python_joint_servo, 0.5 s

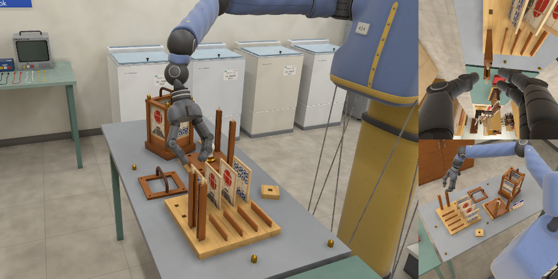R joints 91 22 -105 75 -50 21 -30, 924 54 1097, 0 50 -86, -100 1 1, 37, tips 0 -31 176, 15 29 178, -15 29 178. Torso joints 916. Base. Camera 1361 959 1620, -43 -80 -42, -89 46 4
arm.servo_j([1.584, 0.380, -1.840, 1.309, -0.867, 0.367, -0.521])
arm.gripper.move(0.037)
arm.move_thumb(0.000, -0.031, 0.176)
arm.move_index(0.015, 0.029, 0.178)
arm.move_middle(-0.015, 0.029, 0.178)
torso.move(0.916)
base.move(0.000, 0.000, 0.000)

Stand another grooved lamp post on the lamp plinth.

arm.servo_j([1.571, 0.376, -1.842, 1.300, -0.854, 0.353, -0.525])
base.move(0.000, 0.000, 0.001)
